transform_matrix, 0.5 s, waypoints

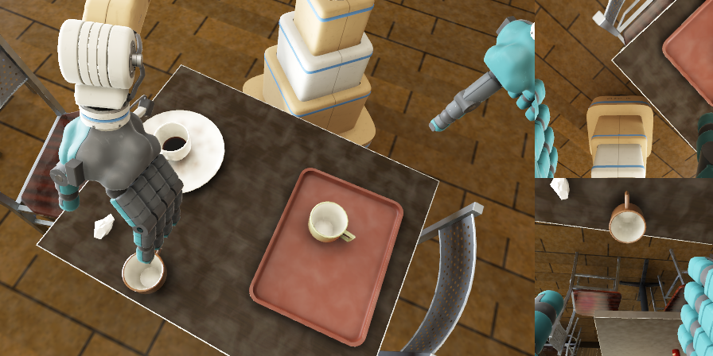R 601 -733 1057, 34 -28 -90, 65 76 1, 134, tips 0 -81 180, 43 78 184, 14 78 184, -14 78 184, -43 78 184. L 626 -37 1056, 0 0 -100, 0 -100 0, 156, tips 0 97 180, 43 -93 183, 14 -93 183, -14 -93 183, -43 -93 183. Camera 880 -610 1656, -38 19 -90, 36 93 5
right matrix: -0.683 0.648 0.337 0.601 0.585 0.761 -0.280 -0.733 -0.438 0.006 -0.899 1.057; gripper: 0.134; thumb: 0.000 -0.081 0.180; index: 0.043 0.078 0.184; middle: 0.014 0.078 0.184; ring: -0.014 0.078 0.184; little: -0.043 0.078 0.184
left matrix: 1.000 0.002 -0.003 0.626 0.002 -1.000 0.003 -0.037 -0.003 -0.003 -1.000 1.056; gripper: 0.156; thumb: 0.000 0.097 0.180; index: 0.043 -0.093 0.183; middle: 0.014 -0.093 0.183; ring: -0.014 -0.093 0.183; little: -0.043 -0.093 0.183

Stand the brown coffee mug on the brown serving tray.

right matrix: -0.683 0.648 0.338 0.602 0.583 0.762 -0.282 -0.733 -0.440 0.004 -0.898 1.039; thumb: 0.000 -0.082 0.180
left matrix: 1.000 0.001 -0.004 0.627 0.001 -1.000 0.003 -0.037 -0.004 -0.003 -1.000 1.038
